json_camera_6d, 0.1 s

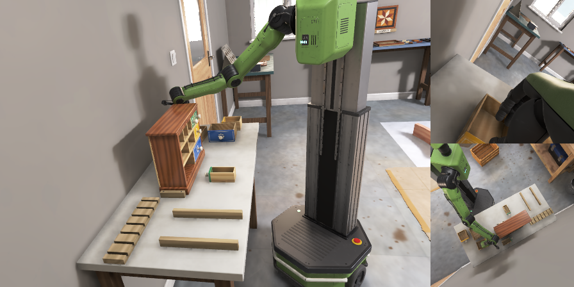R -142 -114 1569, 14 87 48, 27 -50 82, 25, tips 15 27 124, 21 67 126, 4 67 125, -12 67 122. Base. Camera 663, -11 -90 -42
{"arm": {"position": [-0.142, -0.114, 1.569], "rotation": [-0.954, -0.018, 0.300, 0.268, -0.501, 0.823], "gripper": 0.025, "thumb": [0.015, 0.027, 0.124], "index": [0.021, 0.067, 0.126], "middle": [0.004, 0.067, 0.125], "ring": [-0.012, 0.067, 0.122]}, "base": [0.000, 0.000, 0.000]}

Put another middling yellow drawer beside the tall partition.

{"arm": {"position": [-0.140, -0.106, 1.573], "rotation": [-0.954, -0.021, 0.299, 0.270, -0.496, 0.825], "gripper": 0.025, "thumb": [0.015, 0.027, 0.124], "index": [0.021, 0.067, 0.125], "middle": [0.004, 0.067, 0.125], "ring": [-0.012, 0.068, 0.122]}, "base": [0.000, 0.000, 0.000]}
